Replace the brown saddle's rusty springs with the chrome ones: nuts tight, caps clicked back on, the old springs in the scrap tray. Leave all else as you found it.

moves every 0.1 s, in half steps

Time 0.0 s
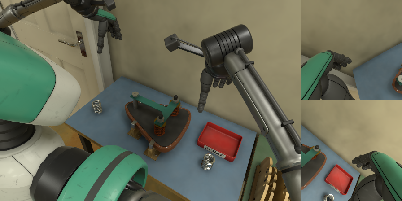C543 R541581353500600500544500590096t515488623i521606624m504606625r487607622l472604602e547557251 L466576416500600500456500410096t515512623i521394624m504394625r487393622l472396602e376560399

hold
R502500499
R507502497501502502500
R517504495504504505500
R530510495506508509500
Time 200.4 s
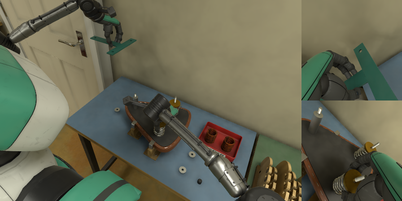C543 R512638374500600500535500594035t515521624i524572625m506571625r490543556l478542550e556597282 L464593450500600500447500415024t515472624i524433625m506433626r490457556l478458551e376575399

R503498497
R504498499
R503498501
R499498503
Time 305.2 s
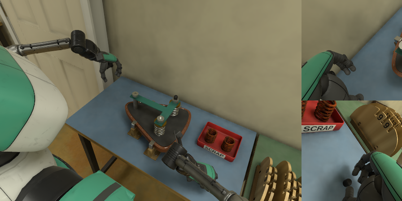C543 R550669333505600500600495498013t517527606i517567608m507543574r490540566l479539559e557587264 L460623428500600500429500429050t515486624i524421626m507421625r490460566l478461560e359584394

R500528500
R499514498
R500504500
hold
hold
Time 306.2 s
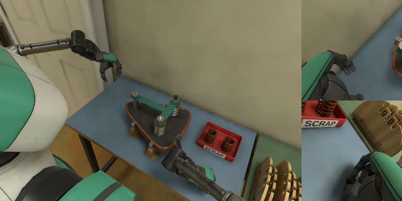C543 R550672332505600500600495498007t518531606i518562608m507543574r490540566l479539559e557588265 L460623428500600500429500429050t515486624i524421626m507421625r490460566l478461560e359584394

R498470501499494498500i501495500
R492456507500484500500t500499499i500499499
R485444517501474502500t501504497i501496497m500500498r500500498l500501499
R478438526498468501500t501509495i501493495m500500497r500500497l500500497
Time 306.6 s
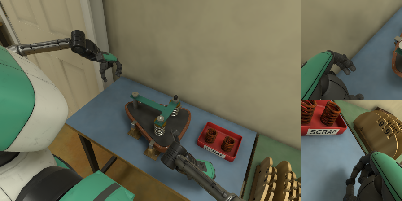C543 R548663334505600501599494509005t517531606i519559607m507543574r490540566l479539559e557586261 L460623428500600500429500429050t515486624i524421626m507421625r490460566l478461560e359584394

R472438532498464501500t501510496i501492496m500500497l501500497
R468440538500464500500t501510496i502490496m500500497r500500497l501501497e500478500
R467442541501464502500m500500497r500500497l501501498e500476504
R463444542501462502500i502489495m500500497l500500498
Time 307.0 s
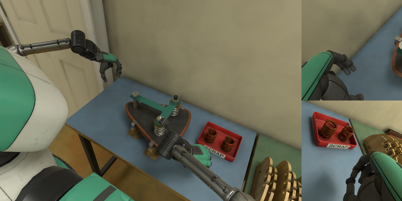C543 R542650342505600502594494534003t518533606i520559608m507543570r490540562l479540555e557582261 L460623428500600500429500429050t515486624i524421626m507421625r490460566l478461560e359584394

R463446542500462500500m500500497r500500497l500500498
R462446545500464500500
R463446547501464502500t501510495m500500497r500501497l500501498
R461450548501464502500
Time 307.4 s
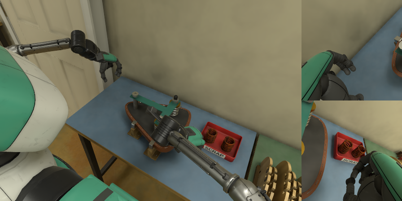C543 R534639351505600503581495558003t518533606i519559608m507543567r490540559l479540553e557578264 L460623428500600500429500429050t515486624i524421626m507421625r490460566l478461560e359584394

R460452546501464502500e500476522
R459452548501462502500m500501498r500501498l500501499e495472526
R459452548503462501500e495474526
R457456549502464499500e495478532
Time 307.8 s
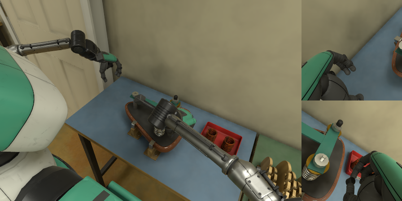C543 R525629361504600504563495578003t518533606i519559608m507544564r490542557l478541552e556573269 L460623428500600500429500429050t515486624i524421626m507421625r490460566l478461560e359584394

R458458551501464502500e495480532
R459466548501466502500i502489494m500501499r499501499l500501499e492480535
R462474545501468502500
R470488533502476499500
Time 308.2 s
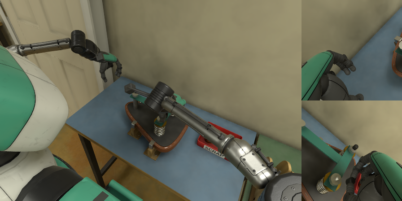C543 R517622371503600504542495591004t518533606i519559608m507545563r490542556l478542551e555568277 L460623428500600500429500429050t515486624i524421626m507421625r490460566l478461560e359584394

R482502520502484499500
R493506509
R499502503501498502500
hold
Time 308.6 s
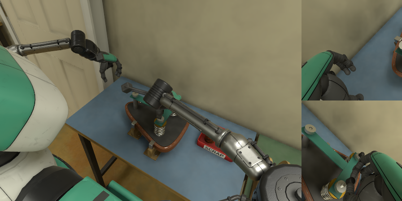C543 R514623374502600505535494594004t518533606i519559608m507545563r490542556l478542551e555568279 L460623428500600500429500429050t515486624i524421626m507421625r490460566l478461560e359584394

hold
R499502498
R499504496
R497508497
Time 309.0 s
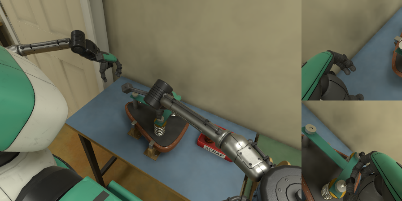C543 R514623374502600505535494594004t518533606i519559608m507545563r490542556l478542551e555569279 L460623428500600500429500429050t515486624i524421626m507421625r490460566l478461560e359584394

R497510497
R497510499
R499510498
R500508500
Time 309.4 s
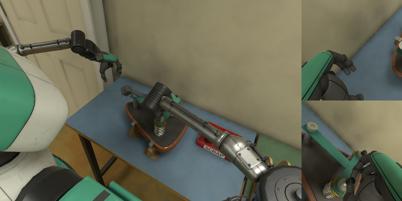C543 R513625373502600505535495594004t518533606i519559608m507545563r490542556l478542551e555570279 L460623428500600500429500429050t515486624i524421626m507421625r490460566l478461560e359584394

R500504500
R500504500
R500504500
R500504500
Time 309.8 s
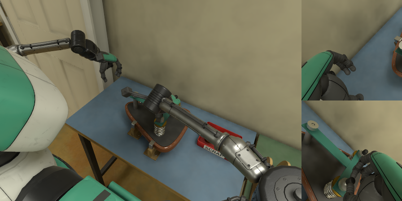C543 R513626373502600505535494594004t518533606i519559608m507545563r490542556l478542551e555570279 L460623428500600500429500429050t515486624i524421626m507421625r490460566l478461560e359584394

R500506500
R499508498
R499506498
hold
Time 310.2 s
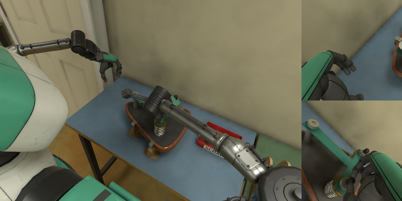C543 R513628373502600505535495594004t518533606i519559608m507545563r490542556l478542551e555571279 L460623428500600500429500429050t515486624i524421626m507421625r490460566l478461560e359584394

R500500500499500498500
R500500500
hold
Rt500506497i501493496
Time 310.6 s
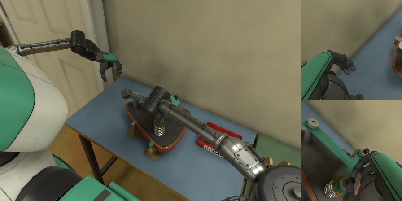C543 R514628373503600505535494594004t518533606i519559608m507545563r490542556l478542551e555571280 L460623428500600500429500429050t515486624i524421626m507421625r490460566l478461560e359584394

Rt500501500i500499500
Rt500499500i500501500
Rt500498500i500502500
Rt500497500
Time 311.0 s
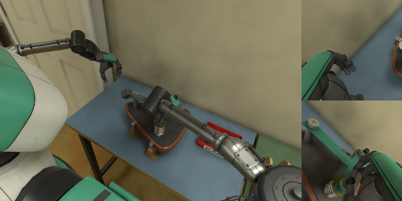C543 R514628373503600505535495594006t518531606i519561608m507545563r490542556l478542551e555571280 L460623428500600500429500429050t515486624i524421626m507421625r490460566l478461560e359584394

Rt500497501i500502500
Rt500497500i500503500
Rt500499500i499503500m500499503r500499502l500499501
Rt500501499m500499506r501497503l501497503
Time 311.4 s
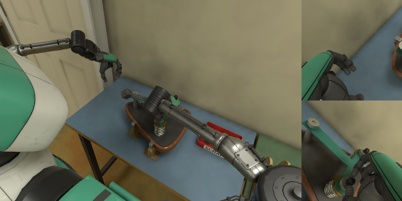C543 R514628373503600505535495594010t518529607i519563608m507545563r490542556l478542551e555571280 L460623428500600500429500429050t515486624i524421626m507421625r490460566l478461560e359584394

Rr500498506l501498506
R500496500t499501500m500500506r500499504l501499504
R499490498m500500506r500500503l500500502
R497484499m500499505r500500502l500500502
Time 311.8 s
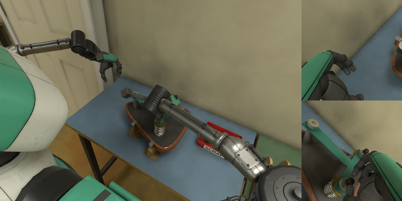C543 R513627373503600505535495594009t517530606i518564608m507544572r490540562l478540556e555570280 L460623428500600500429500429050t515486624i524421626m507421625r490460566l478461560e359584394

R497482497501500502500r500500502
R497484497r500500502
R499492498r500500502l500500502
Rr500500502
